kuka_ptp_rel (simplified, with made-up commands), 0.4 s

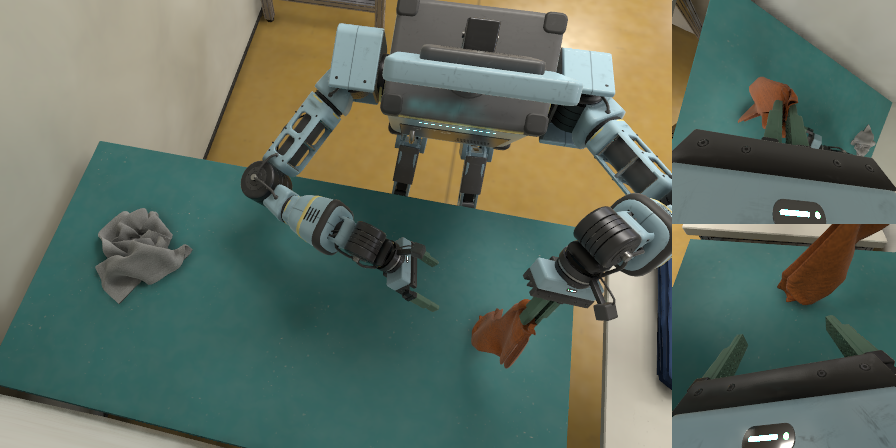R joints 91 34 -63 111 86 -59 -36, 484 5 932, 8 76 -64, 96 11 24, 110. L joints 128 35 -60 90 85 -96 64, 595 166 1164, 44 -28 -86, 9 -93 35, 7. Torso joints 378. Base. Camera 901 -79 2106, -40 -12 -91, -21 98 -4

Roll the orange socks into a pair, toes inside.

R: PTP_REL {A1 -2.22, A2 0.10, A3 2.57, A4 -1.56, A5 -2.62, A6 11.15, A7 -43.71}
L: PTP_REL {A1 5.59, A2 -4.42, A3 1.38, A4 -8.83, A5 -2.13, A6 0.66, A7 0.63}
L: GRIP(6.9)
